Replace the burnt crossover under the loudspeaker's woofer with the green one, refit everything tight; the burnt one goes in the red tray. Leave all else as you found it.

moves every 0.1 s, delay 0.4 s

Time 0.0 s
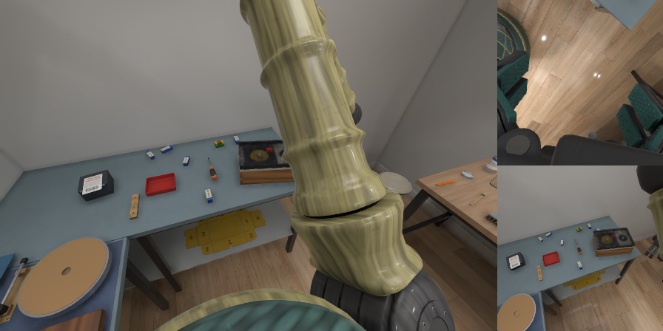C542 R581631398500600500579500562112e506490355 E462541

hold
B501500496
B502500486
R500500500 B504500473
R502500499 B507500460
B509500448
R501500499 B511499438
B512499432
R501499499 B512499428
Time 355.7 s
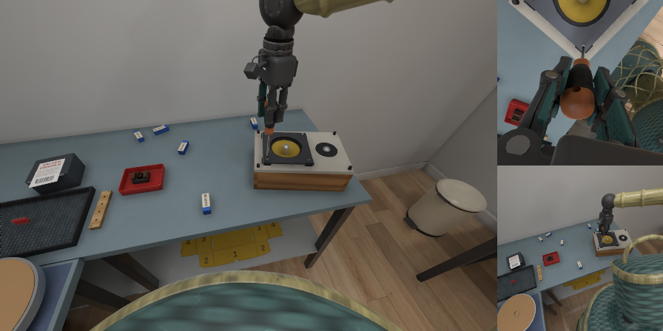C546 R515569365498600501526501403030e613480300 E503546

R499500500500448501500
R499500499500448501500e515526517
R500500498500447500500
R501501499500447500500e511526515
R500500499500448500500
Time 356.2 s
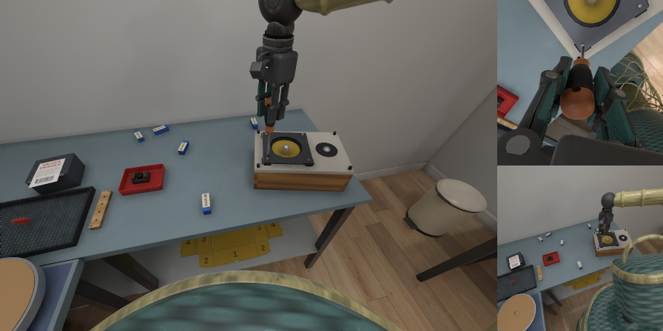C546 R515567365499600500567501426030e618487305 E503546

R500500499500448500500e509525515
R500499499500448500500
R501501500499447500500e507523513
R501500500499447501500
R500500500500447501500e505522512
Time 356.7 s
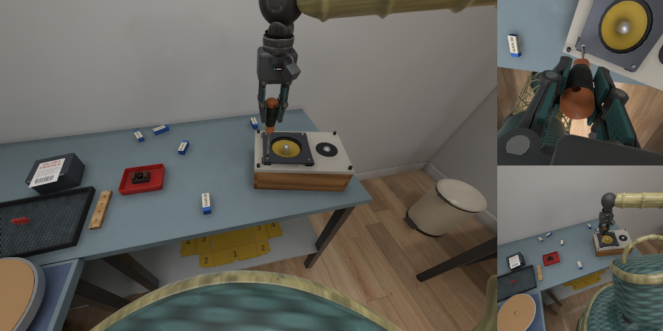C546 R515567365499600499599501515030e624500313 E503546

R500500500500448500500
R500500500500448500500e503520511
R500500500500447500500e503522511
R501501501500448500500
R501500501500448500500e502519510
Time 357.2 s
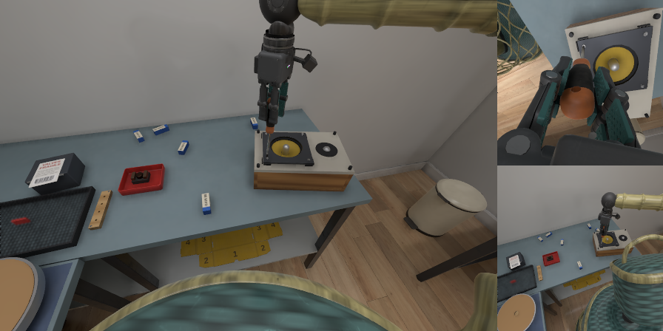C546 R516567365500600499542501591030e628513320 E503546

R499499501500447501500
R499500501500447500500e501519509
R500500501500448500500
R499500501500447500500e500519509
R499499501500448500500
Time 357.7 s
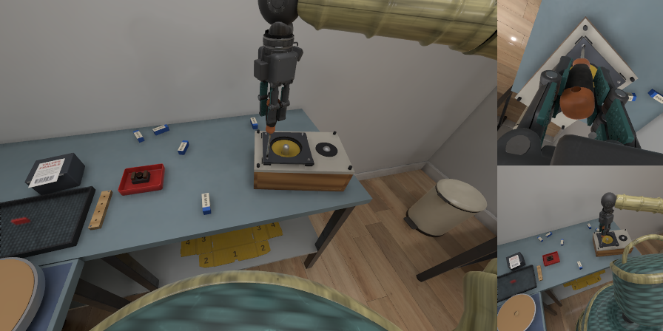C546 R516567365501600500448501585030e629523326 E503546

R499501500499451500500e499517508
R499504500499469500500
R499507500500489500500e502500499
R499506500e503494496
hold
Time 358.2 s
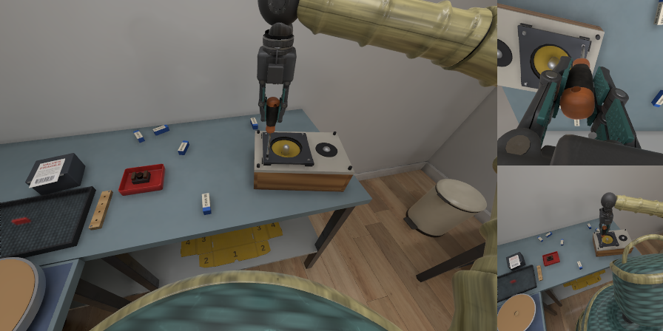C546 R516567366501600501400501503030e629533330 E503546

hold
R500506501
R500505500
R499501500
R499497501
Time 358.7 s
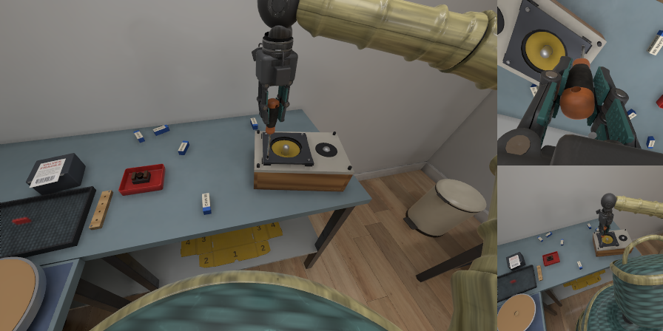C546 R516568366501600501403501475030e629534331 E503546

hold
R500499500
R500504500
R499507501
R499505500
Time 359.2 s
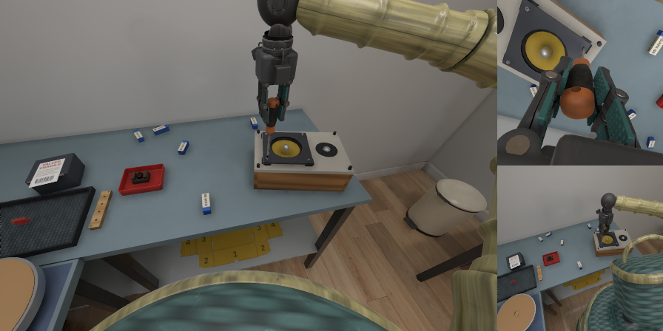C546 R516568366501600501403501475030e629533331 E503546

hold
hold
hold
R501503500500522500500e502498498
R501503499500544500500
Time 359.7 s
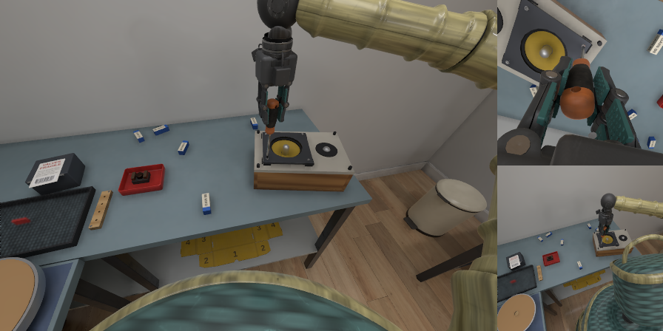C546 R516569366501600501403501476030e629533331 E503546

R501503499500552500500e501485492
R500503499500553499500
R499503499500553499500e499484493
R500503499500554500500
R500503499500553500500e499484492
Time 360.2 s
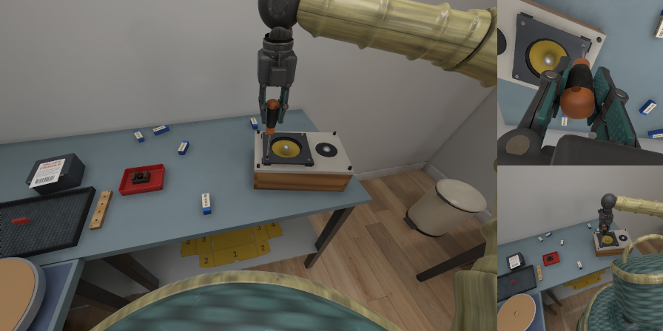C546 R516569366501600501400501507030e629531329 E503546

R500503499500553500500
R499503499500553499500e497482491
R499503499500554499500
R499503500499554499500e496481491
R499503500499553499500
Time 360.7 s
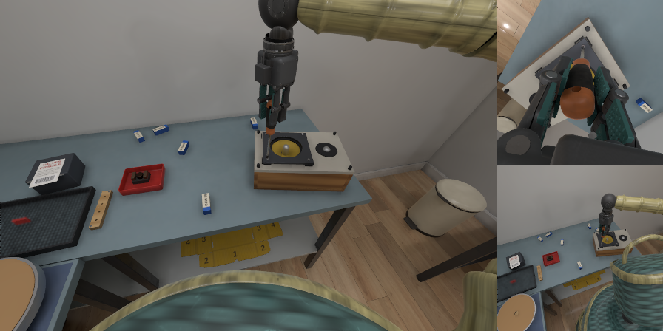C546 R516569365501600500459500591030e629519324 E503546

R499503500500553499500e495480490
R498503499500554499500
R499503500500553499500e493480489
R499503500499553499500
R499503501499554500500e491479488
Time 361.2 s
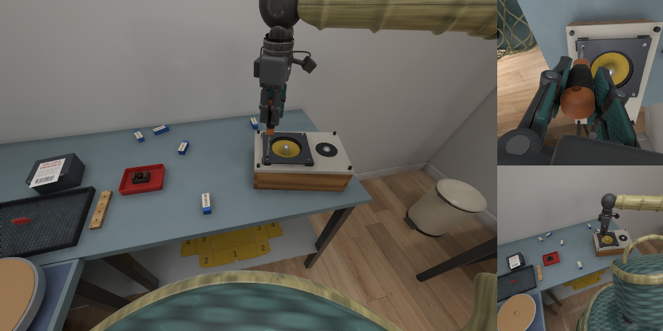C546 R516569365500600499545501589030e627511319 E503546

R499503500500554499500e490478488
R499503500500554499500
R499503500500554499500e487474485
R499503501499553499500
R500503501499553499500e483474484
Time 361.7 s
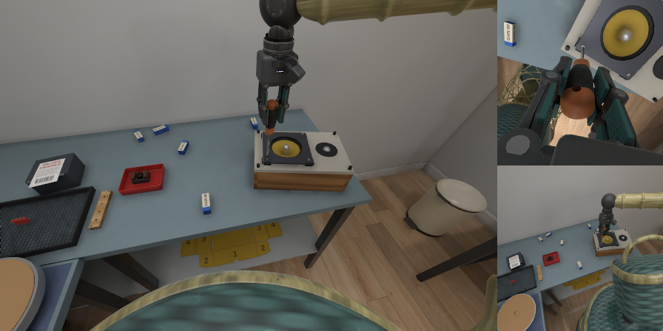C546 R516569365499600499600501501030e623497311 E503546

R500503501500553499500
R500502500500550499500e480475483
R500499501500532499500
R499495501499508499500
R499495500499480499500e506509507
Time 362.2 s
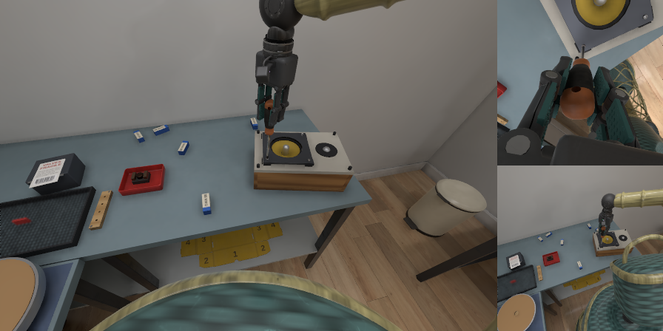C546 R515569365498600500564501423030e617486304 E503546

R499497499500459500500e516521515
R500500499500450501500
R501500499500448501500e518526518
R500500498500447500500e517528518
R500500499500447500500
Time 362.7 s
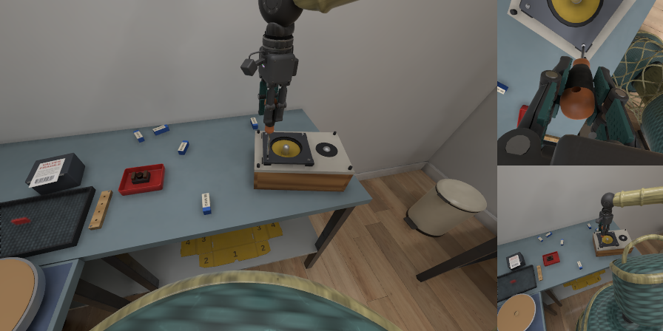C546 R515567365499600500543500410030e615483302 E503546

R500501499500448500500e511525516
R500500499500448501500
R501500499499448501500e510525515
R500500499499448500500
R500500500500447500500e506522514
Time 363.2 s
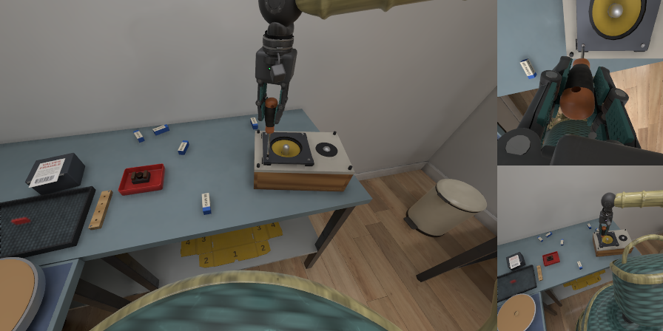C546 R515567365499600499599501486030e622497311 E503546

R500500500500447500500
R501500500500447500500e506523512
R501500500500448501500
R501500501500448501500e504521511
R500500501500448500500
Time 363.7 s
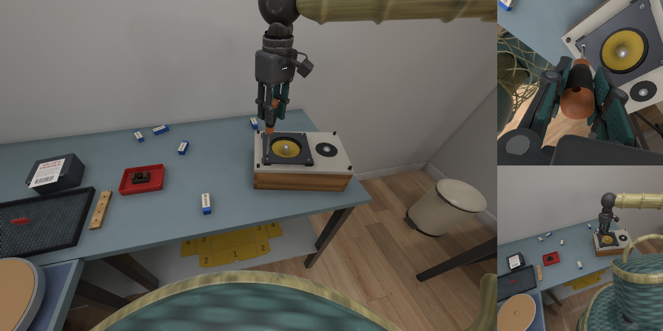C546 R516567365500600499567501575030e627509318 E503546

R500500501500448500500e502520511
R499500501500447500500
R500500501500447500500e502520509
R499500500500447500500
R499500501500447500500e501519509
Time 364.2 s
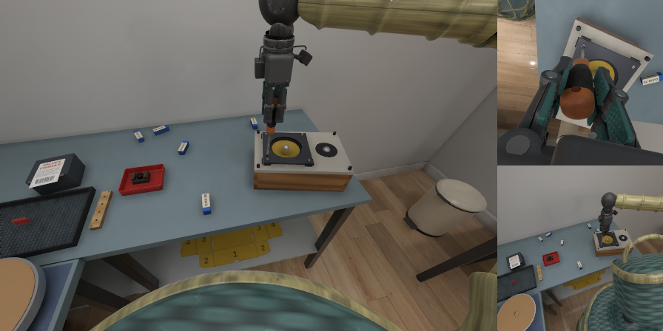C546 R516568365501600499475501597030e629520324 E503546

R499499501499448500500
R499500501499448501500e500520509
R499501501500451501500
R499505500500469500500
R499507500e501499499
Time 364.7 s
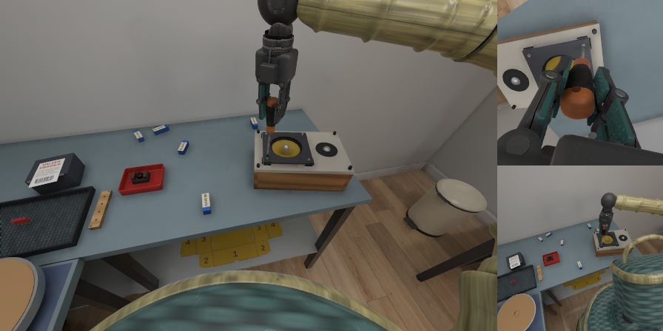C546 R516567366502600501409501541030e629528328 E503546

Re501496498
R500503500
R500503500
hold
R500503500500504500500
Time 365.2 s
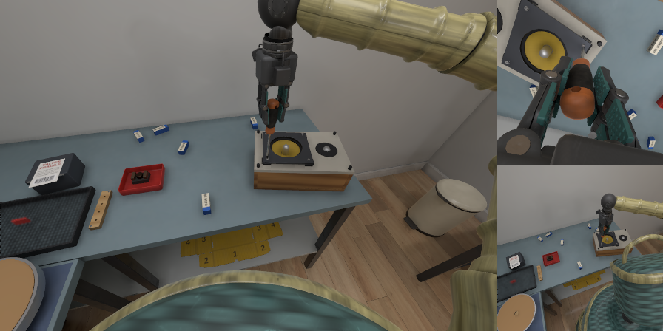C546 R516569366501600501403501475030e629534331 E503546

R500503500500522500500
R500503500500542500500e501488494
R500503499500552499500
R500503499500554499500e500483492
R500503499500553500500
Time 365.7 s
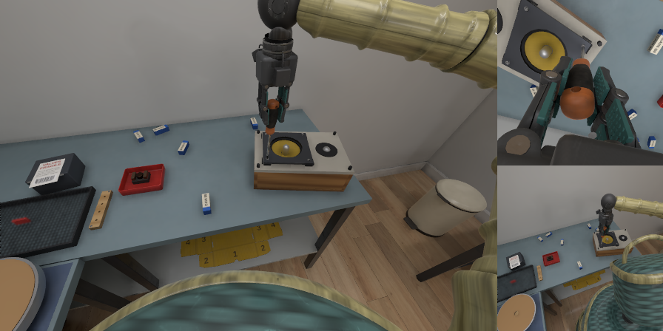C546 R516569366501600501402501481030e629531330 E503546

R500503499500553500500e499484492
R499503499500554499500
R499503499500554499500e498482491
R499503499500554499500
R500503500500553500500e497483491
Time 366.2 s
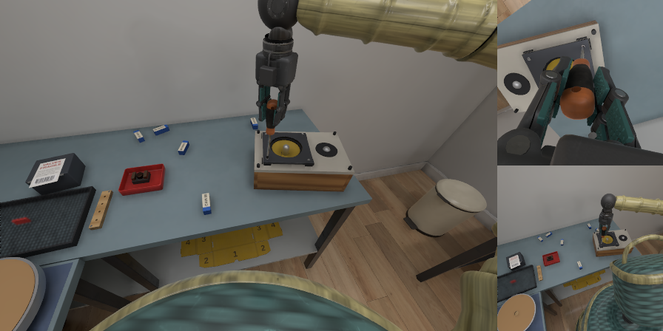C546 R516569366501600500421501561030e629524326 E503546

R499503500500554500500
R499503500500554499500e495480490
R498503499500553499500
R499503500500554499500e493479489
R499503500499554499500
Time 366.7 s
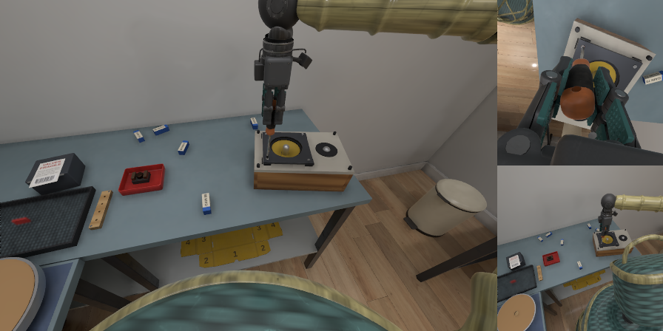C546 R516569365500600499517501599030e627512320 E503546

R499503500499554500500e492479488
R499503500500554499500
R499503500500554499500e489477487
R499503501499554499500
R500503501499554500500e486476485
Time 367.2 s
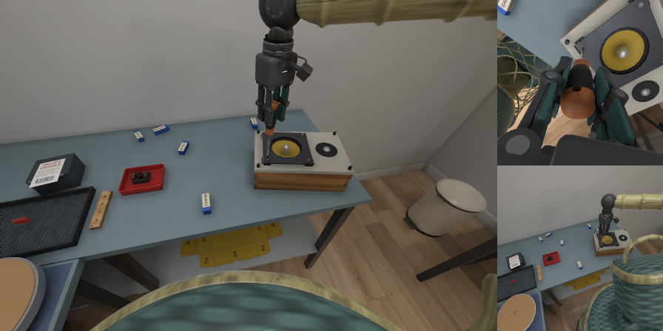C546 R516569365499600499587501549030e625502315 E503546

R500503500500553500500e485476484
R499503500500553499500e482474483
R499503501499554499500e478473483
R500503501499550499500
R500499501500532499500e485483488
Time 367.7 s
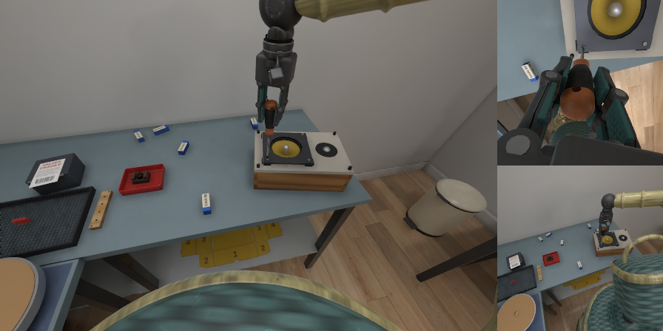C546 R516569365498600500583501445030e617487305 E503546

R500496500500509499500
R500495501499481499500
R499497500500459500500e517520516
R499500499500449501500
R501501499500448501500e520528519
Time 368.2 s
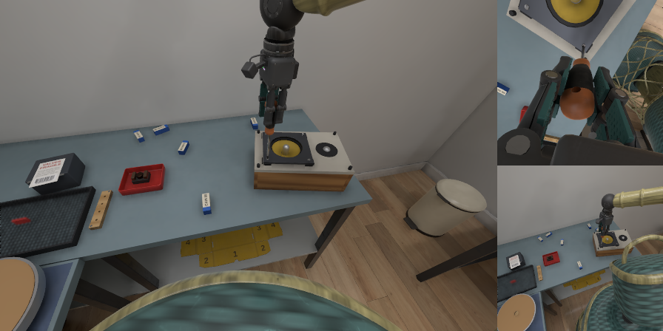C546 R515569366498600501524502403030e610477298 E503546

R500500498500447500500e518529518
R500500498500447500500
R500500499499448500500e512525516
R500499499500448500500
R500500500500448501500e511525515
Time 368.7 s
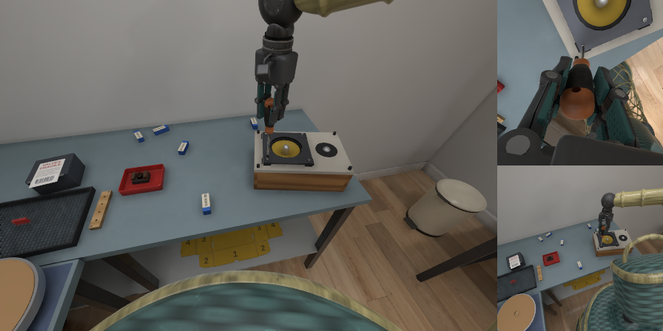C546 R515568365499600500580501440030e617487305 E503546

R500500499500447501500
R501501499500447500500e508524514
R501500500500448500500
R501500501500448500500e505522513
R501500500500447500500
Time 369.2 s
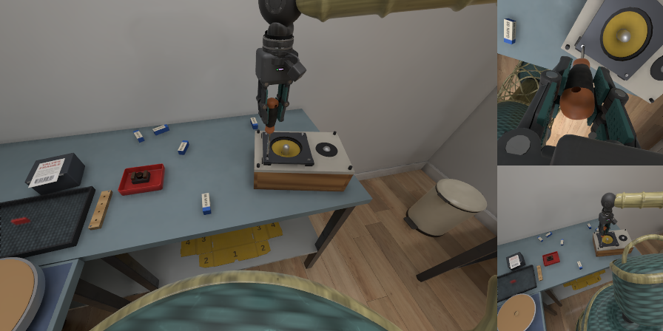C546 R516567365499600499594501534030e624500313 E503546

R500500500500448500500e504521512
R500500500500448500500
R500500501500448500500e502521511
R500500501499447500500
R500500502500447500500e502520510
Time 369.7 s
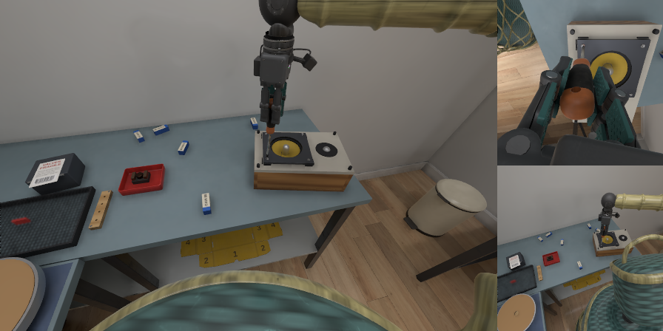C546 R516568365501600499523501597030e628512320 E503546

R499500501500447501500
R499500500500448500500e501519509
R499500501500448500500
R499500501500448500500e500519509
R499500501500451500500
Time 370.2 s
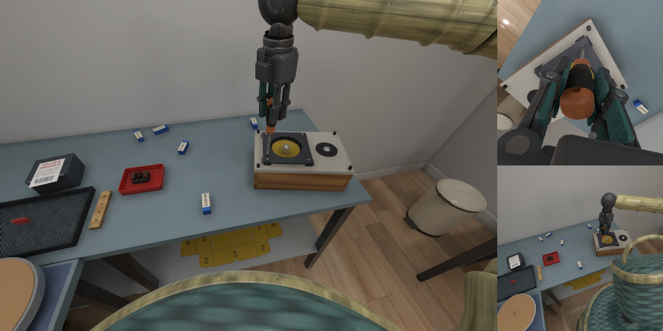C546 R517568365501600500431501573030e629523326 E503546

R499504500499469500500
R499507500
R499506500
R500503499500500500500
hold
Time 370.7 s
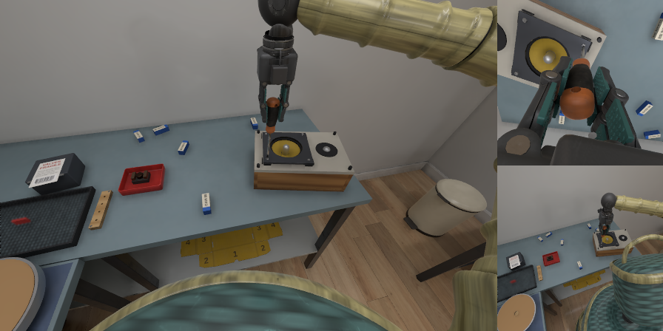C546 R516568366501600501402501479030e629533330 E503546

hold
R500503500499522500500e500498499
R500504500499544500500
R500504499500551500500e501485493
R500504499500552499500e501486493
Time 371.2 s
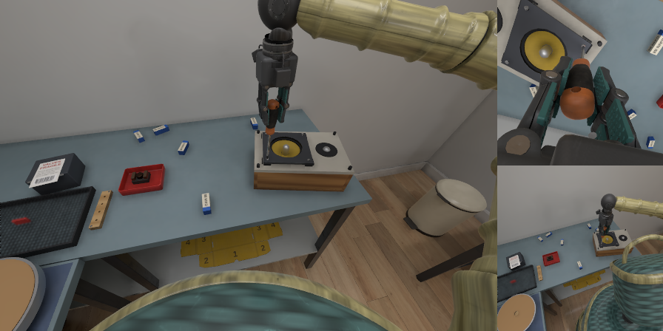C546 R516569366501600502403501475030e629533331 E503546

R500504499500553500500e500485492
R500504499500553500500e500485492
R500504499500553500500e499483492
R499504500500553500500e498483492
R499505500499552499500e497481491
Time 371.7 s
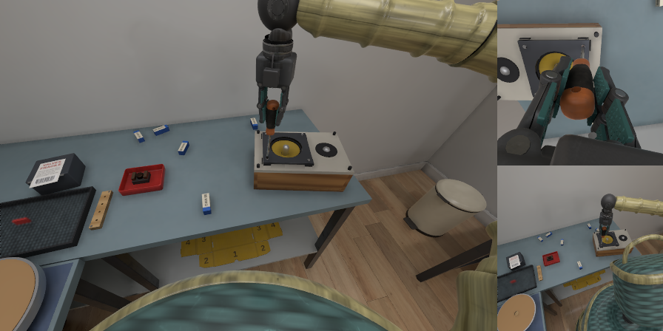C546 R516569366501600501409501542030e629528328 E503546

R499505499500552499500e497482491
R499505499500553499500e497482491
R499505500500553499500e496481490
R499505500499552499500e495481490
R499505500499553499500e495480490
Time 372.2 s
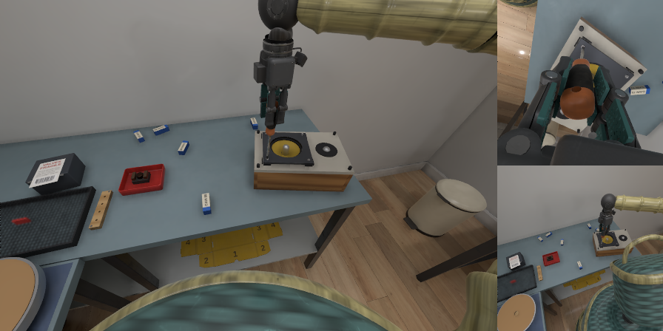C546 R516569365501600499483501599030e628518323 E503546

R499505500500553499500e494480490
R499506500500552499500e493480489
R499506500499552500500e492479488
R500506501499553500500e491478487
R499506501499553499500e490477487
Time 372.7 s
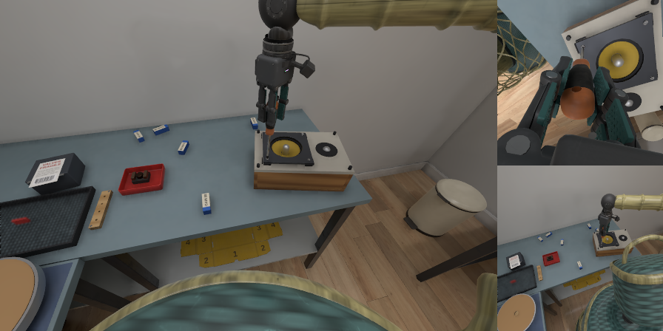C546 R516569365500600499578501562030e626505317 E503546

R499506501499553499500e488477487
R499506501500553499500e486476486
R500507501500553499500e485475485
R500507501500554499500e483474484
R501507501499551499500e481475484
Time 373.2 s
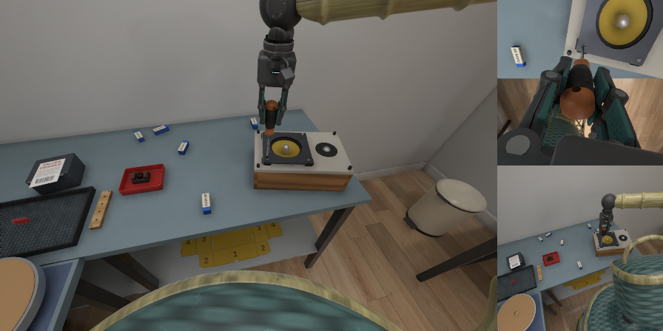C546 R515569365499600500596501471030e621493309 E503546

R501507501499533499500e486484490
hold
hold
hold
R500500500500499499500
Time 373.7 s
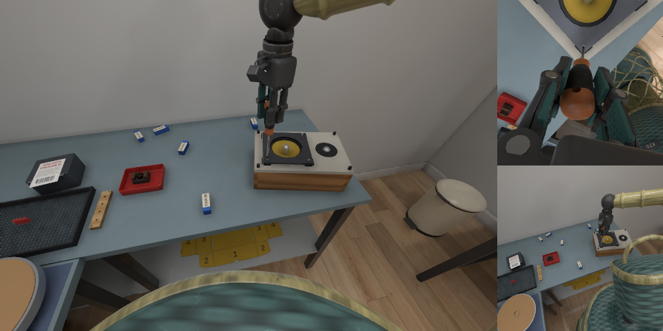C546 R515569366498600501538501407030e613481301 E503546

R501493502500495499500
R509485510500489500500
R519482518500484500500e517513503
R528489526500482500500e522519507
R533497531500482500500e521521508
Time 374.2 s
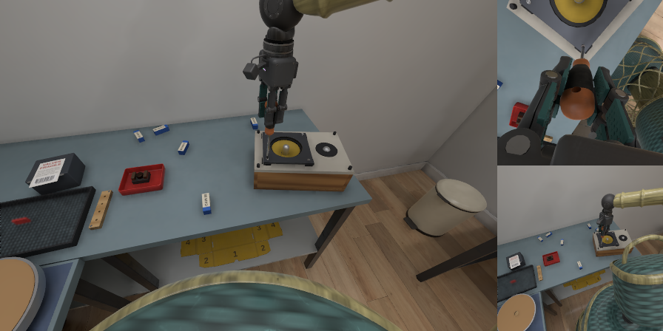C546 R515569365499600500536501407030e613481301 E503546

R534500532500482500500e520521508
R533500531500481500500e517520508
R534500531501481500500e515520508
R534501531501482499500e514519507
R535500532501482499500e512518507
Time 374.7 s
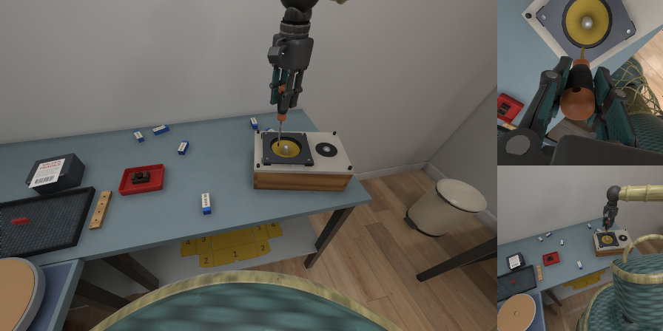C546 R528563378498600500563501422030e623491304 E503546

R531500529500480500500e510518508
R519500518500469500500e509518508
R506500505501457500500e508516507
R500499499501451500500e507515506
R499499498500450500500
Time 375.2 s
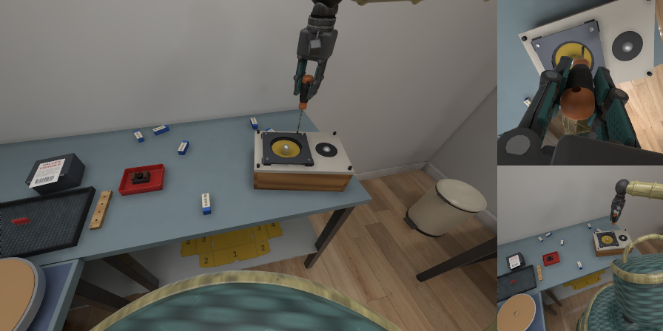C546 R547563395499600500586501449030e631502308 E503546

R500500499500449500500e506516507
R500500500500450500500
R501500499500450500500e506516507
R500499499500450500500
R500500500500450500500e505516507
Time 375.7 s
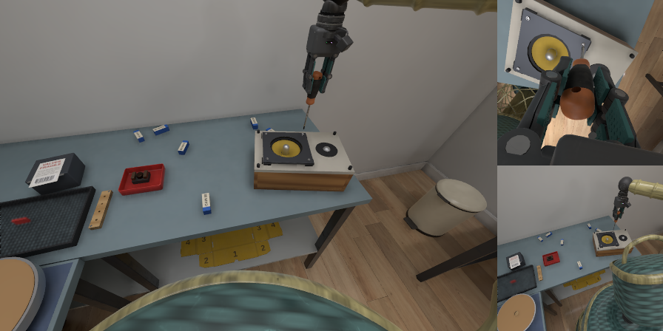C546 R551563398500600499596501529030e635510312 E503546

R500500501499450501500
R501500501499450501500
R500500500500450500500e503513505
R500499500501451500500
R500500501500454500500e503513505
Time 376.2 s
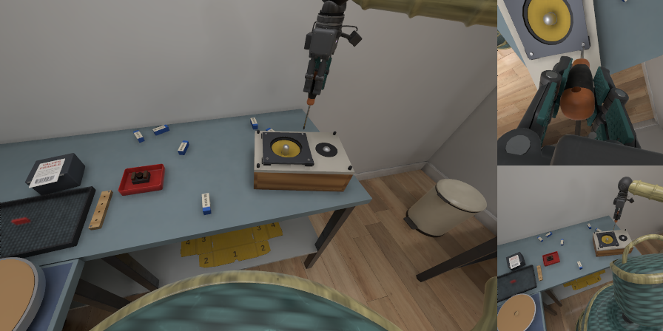C546 R551563398501600499533500594030e637518316 E503546

R500500501500470500500
hold
R499499499
hold
hold
